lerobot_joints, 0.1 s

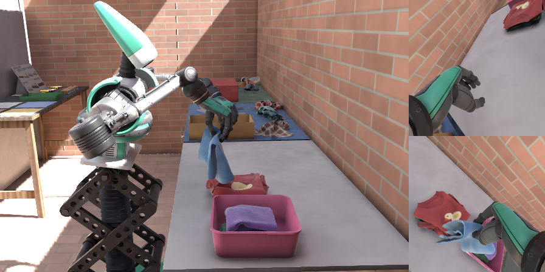R joints 146 99 -112 136 85 -81 33, 393 -305 255, -1 0 -100, 99 12 -1, 3, tips 9 32 124, 21 48 125, 9 52 127, -13 49 123, -28 49 109. L joints 71 98 -68 116 115 -43 -35, 449 336 140, 10 -9 -99, -73 67 -14, 33, tips 15 -23 124, 21 -70 125, 4 -71 126, -13 -71 122, -28 -73 109. Torso joints 224. Base. Camera 348 -1544 600, 0 96 -27, 100 0 -2
{"right_j1.pos": 146.2, "right_j2.pos": 98.5, "right_j3.pos": -111.7, "right_j4.pos": 136.4, "right_j5.pos": 84.6, "right_j6.pos": -81.3, "right_j7.pos": 32.6, "right_grip.pos": 4, "right_thumb_x.pos": 8.5, "right_thumb_y.pos": 31.8, "right_thumb_z.pos": 124.2, "right_index_x.pos": 21.5, "right_index_y.pos": 48.3, "right_index_z.pos": 125.0, "right_middle_x.pos": 9.0, "right_middle_y.pos": 52.0, "right_middle_z.pos": 126.6, "right_ring_x.pos": -13.2, "right_ring_y.pos": 48.9, "right_ring_z.pos": 122.6, "right_little_x.pos": -27.7, "right_little_y.pos": 49.1, "right_little_z.pos": 109.3, "left_j1.pos": 70.8, "left_j2.pos": 98.0, "left_j3.pos": -68.1, "left_j4.pos": 116.4, "left_j5.pos": 114.9, "left_j6.pos": -43.4, "left_j7.pos": -34.8, "left_grip.pos": 34, "left_thumb_x.pos": 15.1, "left_thumb_y.pos": -23.1, "left_thumb_z.pos": 124.3, "left_index_x.pos": 20.9, "left_index_y.pos": -70.4, "left_index_z.pos": 125.3, "left_middle_x.pos": 3.9, "left_middle_y.pos": -70.9, "left_middle_z.pos": 125.6, "left_ring_x.pos": -12.6, "left_ring_y.pos": -70.8, "left_ring_z.pos": 121.6, "left_little_x.pos": -27.8, "left_little_y.pos": -72.6, "left_little_z.pos": 109.5, "t1.pos": 223.7, "forward.pos": 0.0, "left.pos": 0.0, "turn_left.pos": 0.0}

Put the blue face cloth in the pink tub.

{"right_j1.pos": 148.4, "right_j2.pos": 105.3, "right_j3.pos": -111.1, "right_j4.pos": 136.7, "right_j5.pos": 82.5, "right_j6.pos": -87.4, "right_j7.pos": 30.6, "right_grip.pos": 0, "right_thumb_x.pos": 19.9, "right_thumb_y.pos": 72.6, "right_thumb_z.pos": 104.9, "right_index_x.pos": 18.3, "right_index_y.pos": 27.1, "right_index_z.pos": 113.6, "right_middle_x.pos": 5.2, "right_middle_y.pos": 39.4, "right_middle_z.pos": 119.8, "right_ring_x.pos": -12.4, "right_ring_y.pos": 46.5, "right_ring_z.pos": 121.1, "right_little_x.pos": -27.7, "right_little_y.pos": 49.8, "right_little_z.pos": 109.3, "left_j1.pos": 70.9, "left_j2.pos": 98.1, "left_j3.pos": -68.0, "left_j4.pos": 116.5, "left_j5.pos": 114.8, "left_j6.pos": -43.5, "left_j7.pos": -34.7, "left_grip.pos": 34, "left_thumb_x.pos": 15.1, "left_thumb_y.pos": -22.3, "left_thumb_z.pos": 124.5, "left_index_x.pos": 21.1, "left_index_y.pos": -70.8, "left_index_z.pos": 125.3, "left_middle_x.pos": 4.2, "left_middle_y.pos": -71.0, "left_middle_z.pos": 125.6, "left_ring_x.pos": -12.5, "left_ring_y.pos": -70.5, "left_ring_z.pos": 121.9, "left_little_x.pos": -27.7, "left_little_y.pos": -72.7, "left_little_z.pos": 109.4, "t1.pos": 223.3, "forward.pos": 0.0, "left.pos": 0.1, "turn_left.pos": 0.0}
